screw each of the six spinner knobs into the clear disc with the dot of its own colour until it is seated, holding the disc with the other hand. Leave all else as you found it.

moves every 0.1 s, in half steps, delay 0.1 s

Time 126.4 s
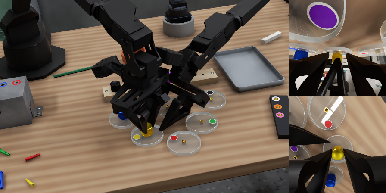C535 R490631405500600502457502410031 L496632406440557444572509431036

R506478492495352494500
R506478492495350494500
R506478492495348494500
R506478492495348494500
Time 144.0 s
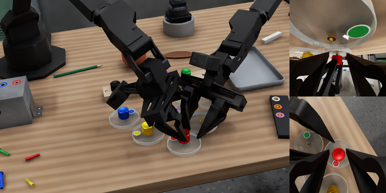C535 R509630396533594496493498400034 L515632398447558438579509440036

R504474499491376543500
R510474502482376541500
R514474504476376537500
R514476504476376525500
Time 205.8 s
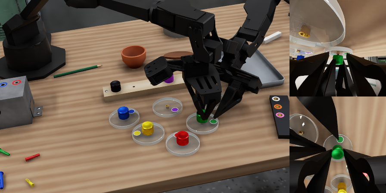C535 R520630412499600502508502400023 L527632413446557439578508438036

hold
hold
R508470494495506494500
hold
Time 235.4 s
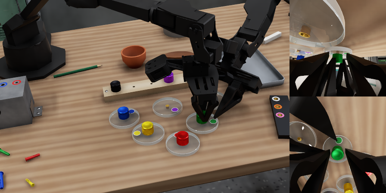C535 R520631412500600502516502401031 L527632413446557439578508438036

R505470493496348493500
R506470492495348491500
R506470492495348491500
R506470492494348492500
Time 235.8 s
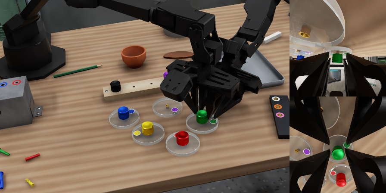C535 R520631412500600502586502449031 L527632413446557439578508438036

R506470492494348492500
R505470493494348492500
R505470493495348494500
R505470493495348494500
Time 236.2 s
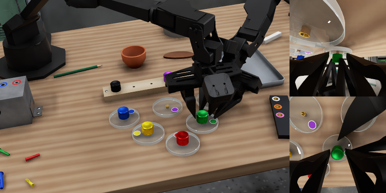C535 R521631412500600502590499544031 L527632413446557439578508438036

R505468493495348494500
R506470492494348492500
R506470492494356492500
R506470492494396492500
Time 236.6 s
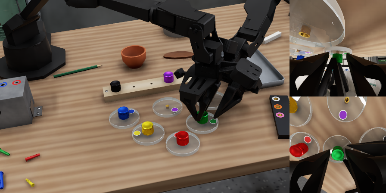C535 R520631412500600502524498597031 L527632413446557439578508438036

hold
hold
R506468495
hold
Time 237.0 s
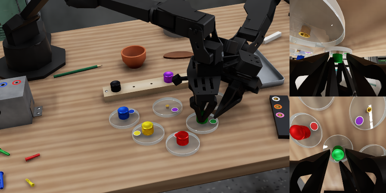C535 R520631412500600502501498600031 L527632413446557439578508438036

hold
R506468495496548495468
R506470495497596497500
R506470495497636497500
R508470494497648497500
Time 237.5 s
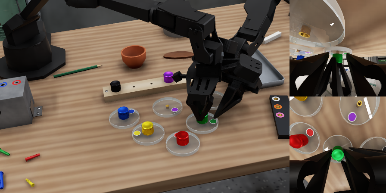C535 R520631412499600502541498591024 L527632413446557439578508438036

R508470494497652497500
R506470492496652495500
R506470492496652495500
R508470491496652495500
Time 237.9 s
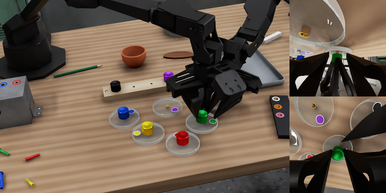C535 R520631412499600502596500527023 L527632413446557439578508438036

R506470492497652497500
R506470492497654497500
R506470492497654497500
R506470492496654495500
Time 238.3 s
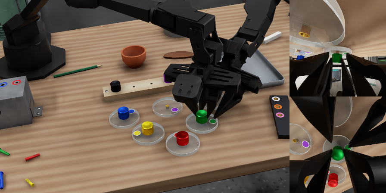C535 R520631412499600502588502453023 L527632413446557439578508438036

R506470492496652495500
R506470492496652495500
R506470492497652497500
R506470492497646497500
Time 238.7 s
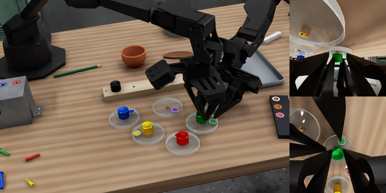C535 R520631412499600502520502402023 L527632413446557439578508438036

R506470492496606495500
hold
R506470492
hold
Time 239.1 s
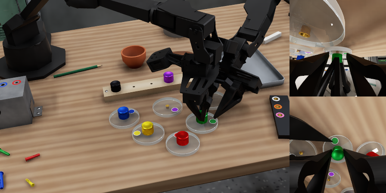C535 R520631412499600502465502406023 L527632413446557439578508438036

R506470492495494494510
R506468492495454494508
R506466492495406494500
R505466493494368492500
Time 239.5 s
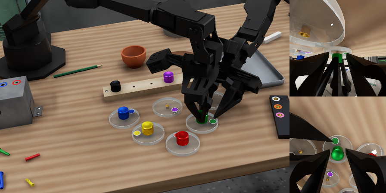C535 R520631412499600502476502403032 L527632413446557439578508438036

R506466492495352491500
R508466494495348491500
R505466493494348492500
R506466492494348492500
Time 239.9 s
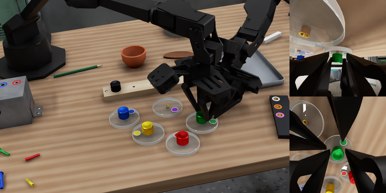C535 R520631412500600502556502417031 L527632413446557439578508438036

R506466492494348492500
R505464493494348492500
R506464492494348492500
R506464492494348492500
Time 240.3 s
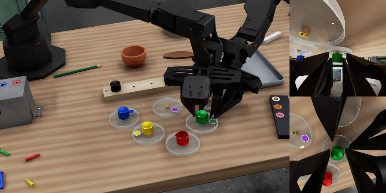C535 R521631412500600502600500491031 L527632413446557439578508438036

R506464492494348492500
R506464492494348492500
R506464492494348492500
R506464492494348492500
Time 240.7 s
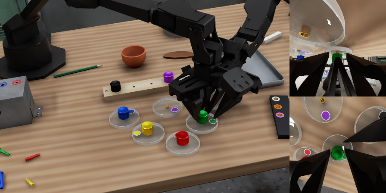C535 R520631412500600502562498578031 L527632413446557439578508438036

R506466492494356492500
R506466492495398494500
R506466492495444494500
hold
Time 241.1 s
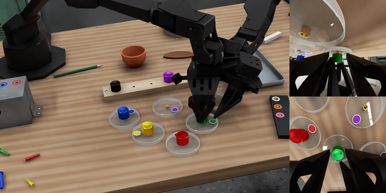C535 R520631412499600502505498600031 L527632413446557439578508438036

hold
R509468492495548494468
R509470492496598495500
R509470492496636495500
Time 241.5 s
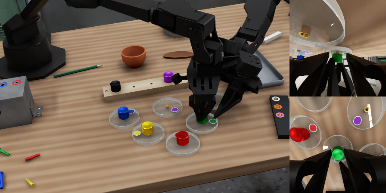C535 R520631412499600502512498599024 L527632413446557439578508438036

R508470491496648495500
R508470491496652495500
R508470491496652495500
R506470492496652495500
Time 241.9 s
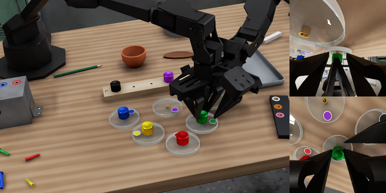C535 R520631412499600502582499557023 L527632413446557439578508438036

R506470492496652495500
R506472492497654497500
R506472492497654497500
R505472493497654497500
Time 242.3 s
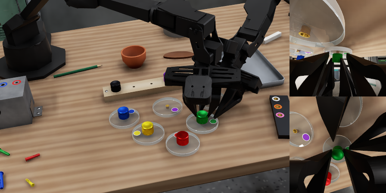C535 R520631412500600502593501462023 L527632413446557439578508438036

R505472493497652497500
R505472493497652497500
R505472493497652497500
R505472493497654497500
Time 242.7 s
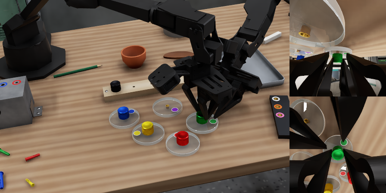C535 R520631412500600502541502409023 L527632413446557439578508438036

R505472493497646497500
R505472493496604495500
R505472493496558495500
hold
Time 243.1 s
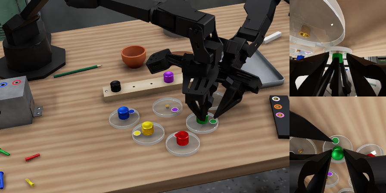C535 R520631412500600502468502405023 L527632413446557439578508438036

hold
R505470493495454494510
R505468493495404494508
R505468493494364492500
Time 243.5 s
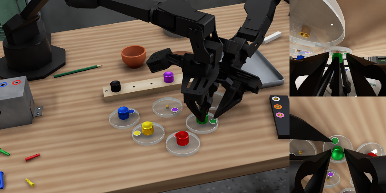C535 R521631412500600502475502403032 L527632413446557439578508438036

R505468493495352494500
R505468493495348494500
R505466493495348494500
R506466492495348491500
